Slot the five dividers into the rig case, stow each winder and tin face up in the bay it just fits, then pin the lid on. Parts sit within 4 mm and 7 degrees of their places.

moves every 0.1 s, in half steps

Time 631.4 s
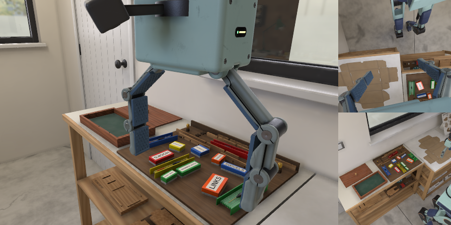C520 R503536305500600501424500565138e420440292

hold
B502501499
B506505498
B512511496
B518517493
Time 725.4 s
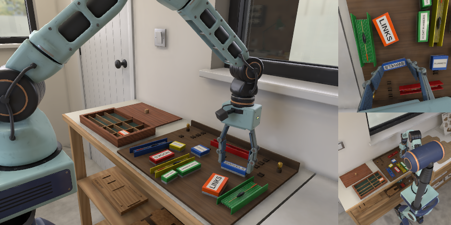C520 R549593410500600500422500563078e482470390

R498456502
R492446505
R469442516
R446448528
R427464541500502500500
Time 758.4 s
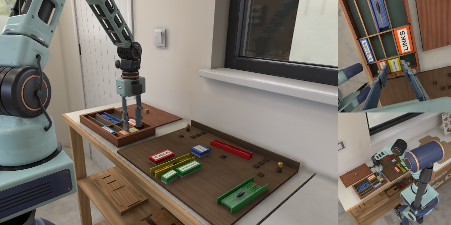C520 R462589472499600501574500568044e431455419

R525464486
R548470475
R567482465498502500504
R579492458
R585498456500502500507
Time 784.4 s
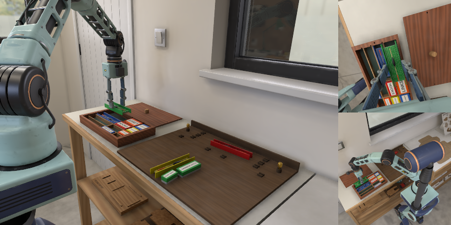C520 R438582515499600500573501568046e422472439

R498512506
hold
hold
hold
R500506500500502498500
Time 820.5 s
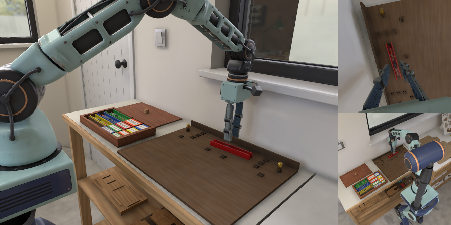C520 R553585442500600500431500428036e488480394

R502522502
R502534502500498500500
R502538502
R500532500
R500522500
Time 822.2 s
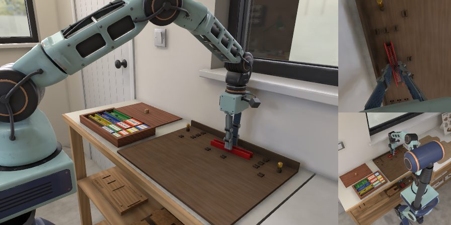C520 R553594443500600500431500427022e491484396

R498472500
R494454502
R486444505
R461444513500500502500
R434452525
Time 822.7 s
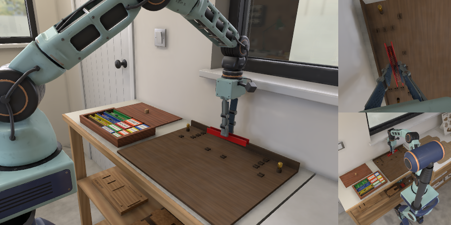C520 R547581445500600500431500427022e486476394

R413470534
R403488537500502500500
R399498539e460462505
R397500537500502502500e461468507
R399500537
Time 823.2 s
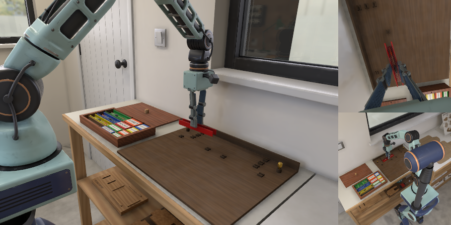C520 R520578455501600500430500428022e473464396

R399500539500502502500
R399500539
R397500541
R397500539500502502500
R397500539
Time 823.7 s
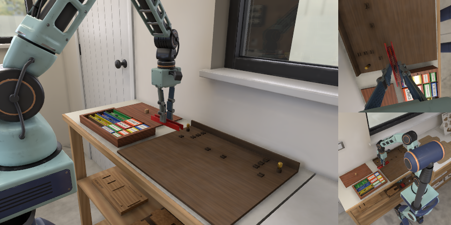C520 R492578466500600500429500430022e462457401

R399500537502502500500
R399500539
R397498539500502502500
R399500539500502502500
R397500539
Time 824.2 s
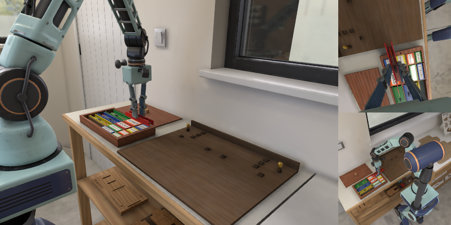C520 R465578476500600500428500431022e451455407

R397500539
R399500539500502500500
R399500539
R397500541502502502500
R399500539
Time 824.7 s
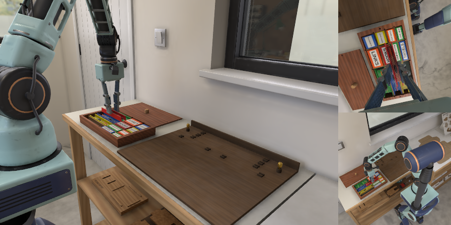C520 R437578487500600500427500432022e442456415

R403502535
R411506534
R426512529
R444518522500502500500
R465520514
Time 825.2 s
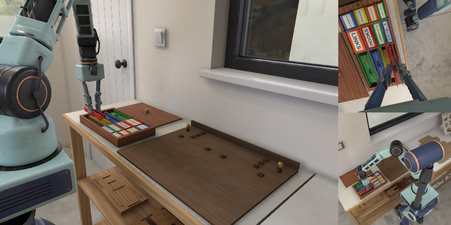C520 R416581494500600499426500432022e434460424

R482520505
R494512502
hold
hold
R500500500
R500502500
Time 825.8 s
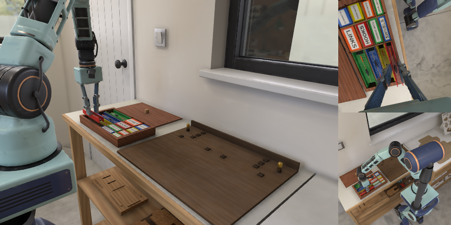C520 R415584495500600500426500433022e433461426

R500506502
R500512502
R500512502
R500512500502500500500
R500512500
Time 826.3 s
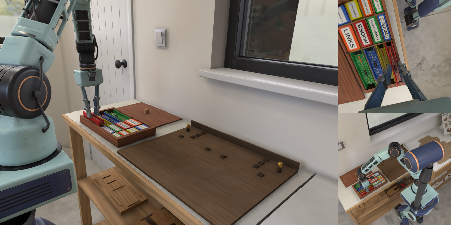C520 R415587495500600501426500432022e433462427

R500512500
R500512500
R500514500
R500514500
R500510500
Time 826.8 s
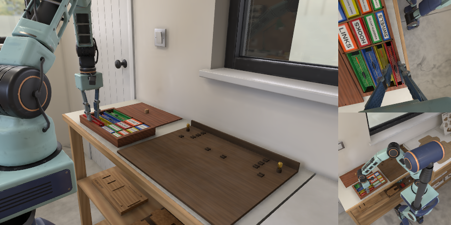C520 R415590495500600501426500432022e433464429

hold
hold
R500500500500500500510
R500500500500500500508
hold
hold
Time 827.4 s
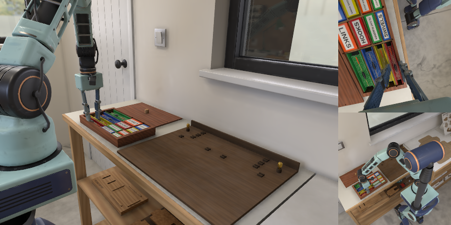C520 R415590495500600501426500432030e433464429

R500500500
R500490500
R502478502
R517474513
R532478526500504500500
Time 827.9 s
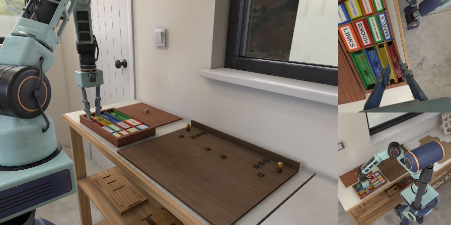C520 R416587496500600501426500432030e434463428

R545488537500516502500
R549494542500528502500
R547498540502534502500
R538500533504534500503
R534500529504536500503
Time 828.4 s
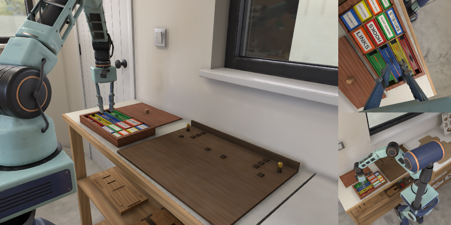C520 R428585506498600502412500452032e437467431

R532500526504536500500
R532500526504536500500
R532498528504536500500
R532500528504536500500
R534500529502536500500
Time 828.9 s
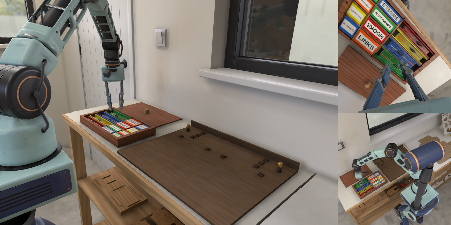C520 R437585514499600505401500485033e438470434

R534500527502536500503
R532500526504534500500
R532500528504534498500
R532498528504536498500
R532500528504536498500
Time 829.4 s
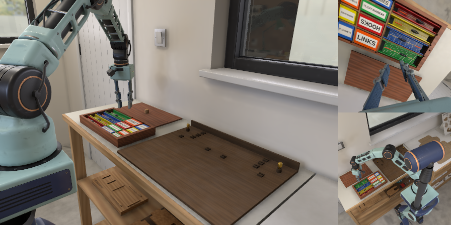C520 R446585521501600507402500519036e438475438

R534500529504536498500
R532500526504536498500
R534500529504536498500
R532500528502534498500
R534500529502536498500
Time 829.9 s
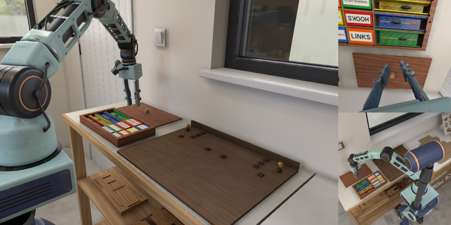C520 R456584529505600508414500550036e438481443

R536500529502536498500
R538500533504534498500
R542504535504528498500
R540504533502522498500
R532506524
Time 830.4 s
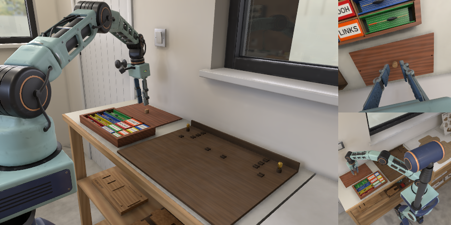C520 R465585537508599508430500572036e440493449

R519506517500504498500
R509504509
hold
R502500500502500500500
hold
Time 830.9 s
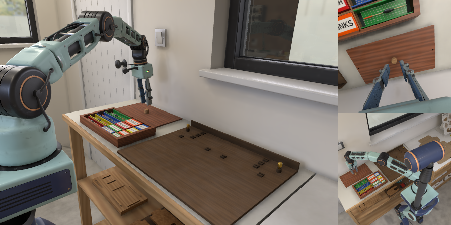C520 R469586540509599508433500574036e440498451

hold
R498514500
R498526498
R498540498
R500544500
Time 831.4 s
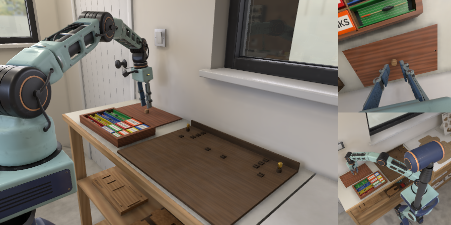C520 R469591540509599508433500574036e441499451

R500538500
R500524500
R500512500
hold
hold
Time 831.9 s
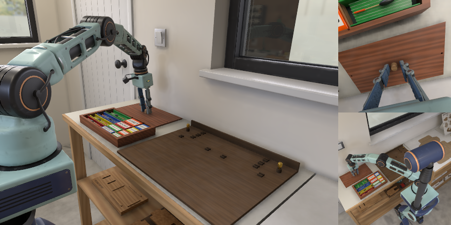C520 R469597539509599508433500574036e441502452

R500500500500500500464
hold
hold
hold
hold
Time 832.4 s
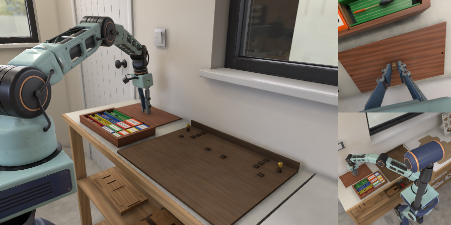C520 R469597540509599508433500574021e441502452

hold
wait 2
R500486500
R500472500
R500454500
R496444496
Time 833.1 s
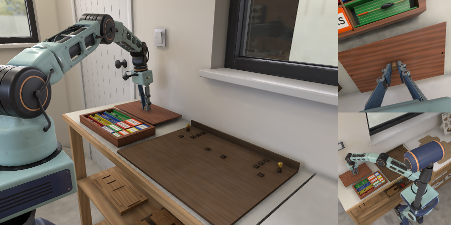C520 R469592540509599508433500574021e441499452

R486444475
R470454448
R457472425
R452486414
R448496410498498502500
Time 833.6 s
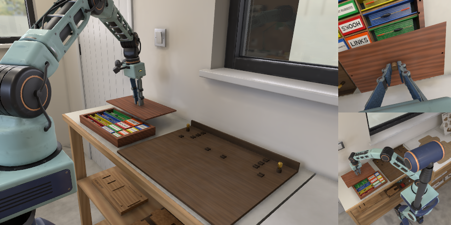C520 R460583525509599509433499574021e435476440

R450498410
R452500416
R455502423
R463504435
R472504450
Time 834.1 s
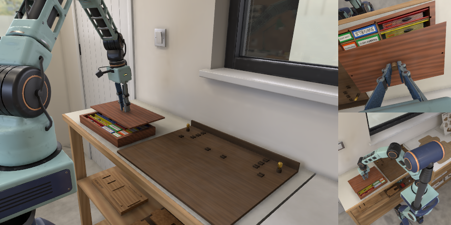C520 R448583503509599509432499574021e429461427

R480506466
R487508479
R495506490
hold
hold
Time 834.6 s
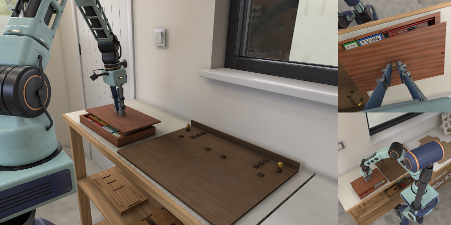C520 R445585498509599508433500574021e428459425

R490500493502500498500
R481504487504500498500
R479504484504500496500
R481504485504500496500
R485504487
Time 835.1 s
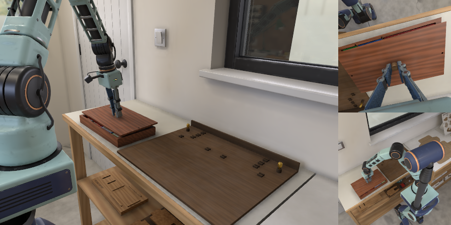C520 R441586495511599512432499574021e424457423

R491504489
R496504496
R498502496
R500500496
hold
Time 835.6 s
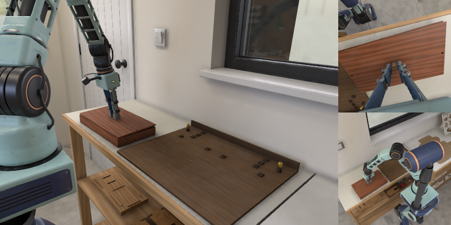C520 R439587493511599511433499574021e423457422

R500500498500500498500
R500502500
R498502498
R498500498
R496498498
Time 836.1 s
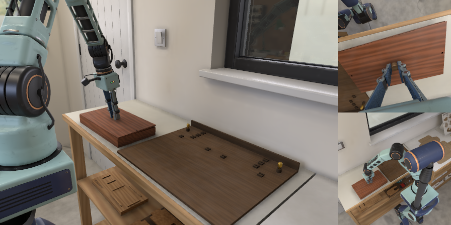C520 R439588493512599511432500574021e423457423

R496498498500500500500
R498500500498500502500
R500502500496500504500
R500502502496500504500
R500502502
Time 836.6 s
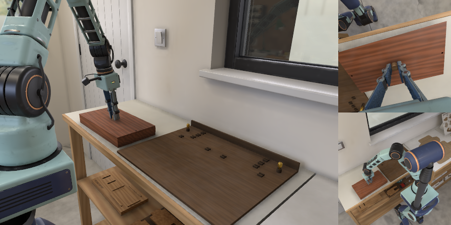C520 R439588493510599509433500574021e424458423

R500502502
R502504502
hold
hold
R502504502500500502513
R502500502
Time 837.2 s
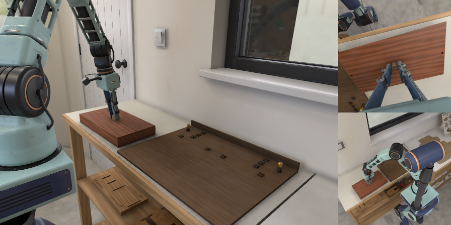C520 R439588493509599509433500574023e425458424

R500488500
R502474498
R516472497
R536476497
R563484494498500500500
